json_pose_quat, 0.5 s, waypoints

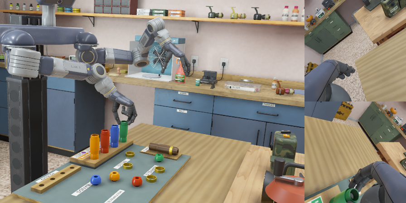R 475 -13 122, 6 2 -100, 77 64 6, 23, tips 13 25 123, 24 62 125, 6 65 125, -10 43 56, -22 42 51. L 560 276 315, -1 0 -100, -99 -17 1, 96, tips 15 12 123, 21 -106 124, 4 -106 125, -13 -107 122, -28 -104 102. Base. Camera 1200 -1143 511, -46 86 -22, 88 48 6
{"right": {"position": [0.475, -0.013, 0.122], "rotation": [0.025, 0.424, 0.905, 0.021], "gripper": 0.023, "thumb": [0.013, 0.025, 0.123], "index": [0.024, 0.062, 0.125], "middle": [0.006, 0.065, 0.125], "ring": [-0.010, 0.043, 0.056], "little": [-0.022, 0.042, 0.051]}, "left": {"position": [0.560, 0.276, 0.315], "rotation": [0.003, 0.765, -0.644, -0.001], "gripper": 0.096, "thumb": [0.015, 0.012, 0.123], "index": [0.021, -0.106, 0.124], "middle": [0.004, -0.106, 0.125], "ring": [-0.013, -0.107, 0.122], "little": [-0.028, -0.104, 0.102]}, "base": [0.000, 0.000, 0.000]}

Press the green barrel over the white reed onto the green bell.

{"right": {"position": [0.476, -0.014, 0.122], "rotation": [0.026, 0.424, 0.905, 0.022], "gripper": 0.040, "thumb": [0.015, 0.017, 0.124], "index": [0.024, 0.071, 0.125], "middle": [0.006, 0.073, 0.125], "ring": [-0.010, 0.043, 0.059], "little": [-0.022, 0.040, 0.055]}}
